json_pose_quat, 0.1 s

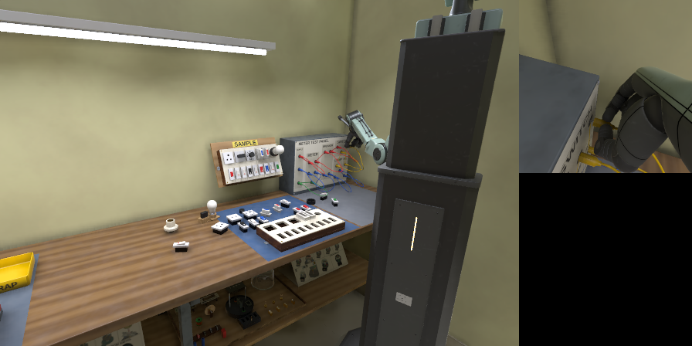R 620 537 239, 15 43 -89, 94 -34 0, 0, tips 22 43 129, 25 66 131, 8 54 76, -13 51 68. Base. Camera -1075 -130 551, 75 61 -26, 63 -77 0
{"arm": {"position": [0.620, 0.537, 0.239], "rotation": [0.135, -0.795, -0.560, -0.192], "gripper": 0.000, "thumb": [0.022, 0.043, 0.129], "index": [0.025, 0.066, 0.131], "middle": [0.008, 0.054, 0.076], "ring": [-0.013, 0.051, 0.068]}, "base": [0.000, 0.000, 0.000]}

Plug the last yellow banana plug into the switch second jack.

{"arm": {"position": [0.621, 0.541, 0.240], "rotation": [0.135, -0.795, -0.559, -0.193], "thumb": [0.027, 0.067, 0.114], "index": [0.030, 0.043, 0.114]}}
